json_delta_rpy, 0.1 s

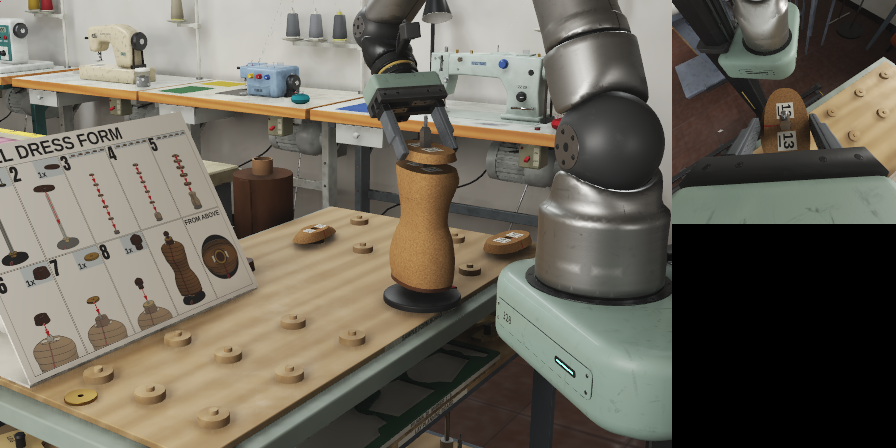R 137 -320 241, -12 70 -71, 99 17 0, 70. Base. Camera 580 881 492, -24 -93 -27, -97 25 -1

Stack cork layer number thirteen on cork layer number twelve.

{"arm": {"position": {"x": 0.2, "y": 0.2, "z": -3.2}, "grip": 0.56}}
